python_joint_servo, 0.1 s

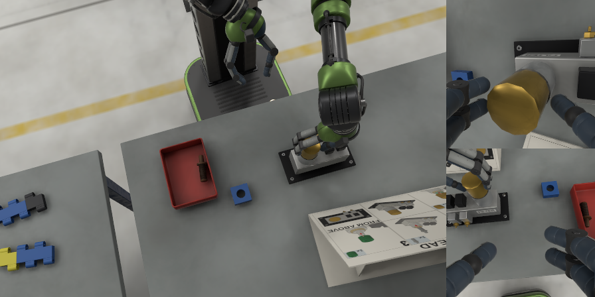R joints -19 -23 135 26 -66 99, 433 -89 260, 62 -5 -79, -8 -100 0, 46, tips 0 -32 145, 12 31 147, -12 31 146. L joints -20 33 58 -18 -93 -82, 619 1 134, -8 -37 -93, 19 91 -37, 58, tips 0 38 145, 12 -37 147, -12 -37 147. Torso joints 808. Base. Camera 868 -265 1044, -34 5 -94, 33 94 -6
right.servo_j([-0.334, -0.398, 2.362, 0.452, -1.147, 1.729])
right.gripper.move(0.046)
right.move_thumb(0.000, -0.032, 0.145)
right.move_index(0.012, 0.031, 0.147)
right.move_middle(-0.012, 0.031, 0.146)
left.servo_j([-0.357, 0.570, 1.005, -0.312, -1.617, -1.431])
left.gripper.move(0.058)
left.move_thumb(0.000, 0.038, 0.145)
left.move_index(0.012, -0.037, 0.147)
left.move_middle(-0.012, -0.037, 0.147)
torso.move(0.808)
base.move(0.000, 0.000, 0.000)

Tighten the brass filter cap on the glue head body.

left.servo_j([-0.360, 0.555, 1.032, -0.294, -1.711, -1.181])
